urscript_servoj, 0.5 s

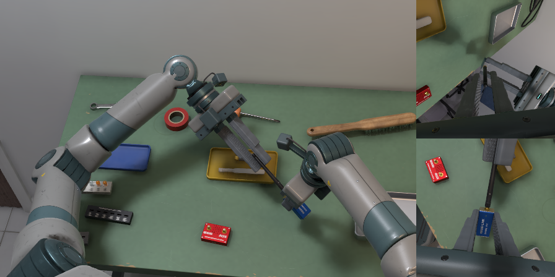R joints 87 -6 -96 70 -84 67 -23, 593 242 101, -4 31 -95, 99 14 0, 27. L joints 27 51 -8 92 111 -88 -121, 581 338 148, 13 -86 -49, 61 -32 72, 20. Torso joints 692. Camera 56 -318 1395, 31 50 -81, 79 -61 -8
servoj([1.5253, -0.1120, -1.6715, 1.2282, -1.4671, 1.1673, -0.3993]) # right
rq_move(202) # right
servoj([0.4625, 0.8906, -0.1441, 1.5998, 1.9289, -1.5297, -2.1078]) # left
rq_move(216) # left
set_torso([0.692])

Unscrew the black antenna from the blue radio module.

servoj([1.5259, -0.1133, -1.6709, 1.2263, -1.4664, 1.1677, -0.3998]) # right
rq_move(221) # right
servoj([0.4588, 0.8584, -0.1098, 1.6064, 1.8892, -1.5618, -2.4480]) # left
rq_move(255) # left
